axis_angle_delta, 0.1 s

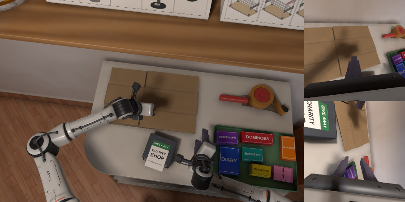R 532 -10 120, 72 14 -68, 69 -13 71, 48. L 575 226 109, 47 -24 -85, 15 -93 35, 0. Base. Camera 172 64 1239, 35 15 -92, 39 -92 1

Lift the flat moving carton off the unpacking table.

right position: 1.0 3.6 -3.1; rotation: -0.57 -0.17 0.80 15.1; gripper: 2.3
left position: 2.2 0.2 -2.4; rotation: -0.90 0.22 0.36 5.3; gripper: 0.0
base: 0.0 0.0 0.0
